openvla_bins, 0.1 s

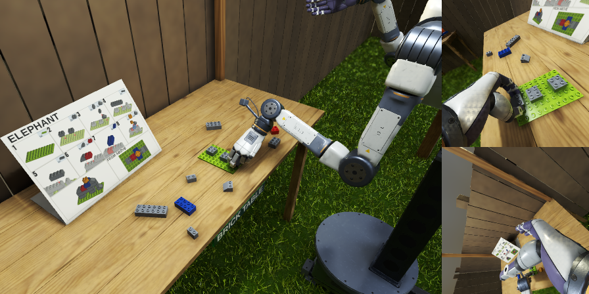R 374 -551 1107, -79 32 -52, -58 -12 81, 96, tips 15 -12 123, 21 106 124, 4 106 125, -13 107 122, -28 104 102. L 54 46 1083, -25 65 72, 59 -49 64, 25, tips 15 -26 124, 23 -66 125, 6 -66 125, -10 -43 56, -22 -42 51. Base. Camera 735, 0 -79 -62

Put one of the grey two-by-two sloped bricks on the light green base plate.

128 128 128 128 128 128 255 128 128 128 128 128 128 128 128 128 128 128 128 128 128 128 129 129 129 128 128 128 29 127 129 128 128 128 128 128 128 128 128 128 128 128 128 128 128 128 128
